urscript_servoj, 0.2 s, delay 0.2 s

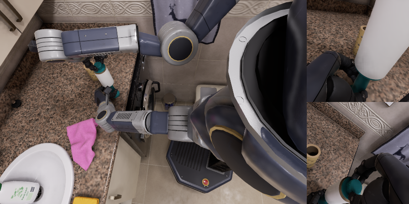R joints -47 58 29 41 -60 -105 103, 542 -3 1112, 0 0 -100, 16 -99 0, 22, tips 15 29 124, 24 66 125, 6 66 125, -10 42 56, -22 42 51. L joints -33 23 52 44 56 -45 -39, 543 -3 926, -1 -79 -61, -100 1 0, 19, tips 15 -29 124, 24 -62 125, 7 -64 125, -10 -43 56, -22 -42 51. Torso joints 833. Base. Camera 157 291 1595, 23 -39 -89, -93 -35 -9
servoj([-0.8131, 1.0050, 0.5129, 0.7174, -1.0555, -1.8286, 1.7892]) # right
rq_move(196) # right
set_thumb([0.015, 0.029, 0.124]) # right
set_index([0.024, 0.066, 0.125]) # right
set_middle([0.006, 0.066, 0.125]) # right
set_ring([-0.010, 0.042, 0.056]) # right
set_little([-0.022, 0.042, 0.051]) # right
servoj([-0.5818, 0.4080, 0.9004, 0.7642, 0.9750, -0.7841, -0.6813]) # left
rq_move(204) # left
set_thumb([0.015, -0.029, 0.124]) # left
set_index([0.024, -0.062, 0.125]) # left
set_middle([0.007, -0.064, 0.125]) # left
set_ring([-0.010, -0.043, 0.056]) # left
set_little([-0.022, -0.042, 0.051]) # left
set_torso([0.833])
set_base([0.000, 0.000, 0.0000])

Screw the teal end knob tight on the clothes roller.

servoj([-0.7809, 1.0707, 0.5323, 0.5925, -1.0638, -1.8660, 1.9403]) # right
rq_move(235) # right
set_thumb([0.018, 0.048, 0.118]) # right
set_index([0.023, 0.057, 0.123]) # right
set_middle([0.006, 0.057, 0.122]) # right
set_ring([-0.011, 0.042, 0.056]) # right
servoj([-0.5807, 0.4069, 0.9022, 0.7561, 0.9785, -0.7823, -0.6901]) # left
rq_move(244) # left
set_thumb([0.015, -0.055, 0.114]) # left
set_index([0.021, -0.047, 0.119]) # left
set_middle([0.006, -0.052, 0.121]) # left
set_base([0.000, 0.000, 0.0001])
